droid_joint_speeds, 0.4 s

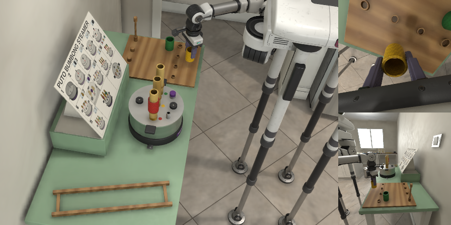R joints 104 85 -93 137 -96 92 -3, 508 -193 98, 1 -1 -100, 59 -81 1, 42. Torso joints 626. Base. Camera 437 1314 1481, 6 -63 -77, -99 -16 5

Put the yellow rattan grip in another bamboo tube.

[-0.46, 0.15, 0.46, 0.14, 0.46, 0.19, 0.61, 0.71, 0.000, 0.000, 0.000, 0.000]
